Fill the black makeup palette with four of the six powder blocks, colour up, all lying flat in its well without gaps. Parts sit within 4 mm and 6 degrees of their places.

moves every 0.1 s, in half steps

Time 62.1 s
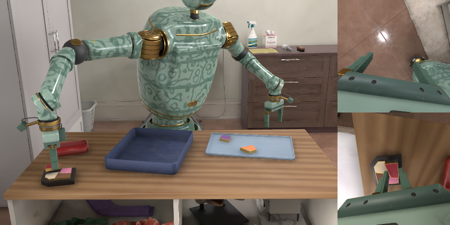C518 R404637539499600500472500596028e412557601 L636680742501600499425500434110e597590791

hold
hold
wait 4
R496510495
hold
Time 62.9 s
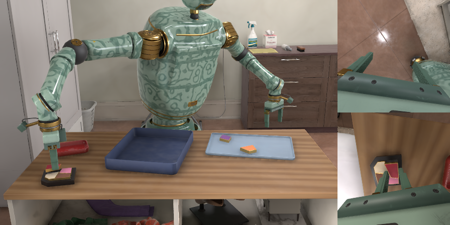C518 R404637539499600500472500596028e412557601 L636680742501600499425500434110e597590791

hold
hold
R494512499485502494500
R491514500474502490500
R491510500481500494500
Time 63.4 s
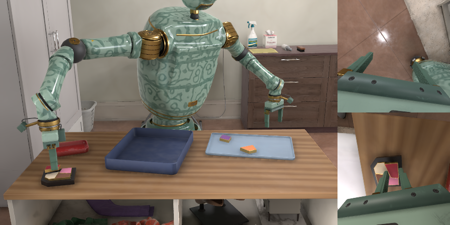C518 R403638539502599490473510596028e409556606 L636680741501600499425500434110e597590791

R498508496493500496500
hold
hold
hold
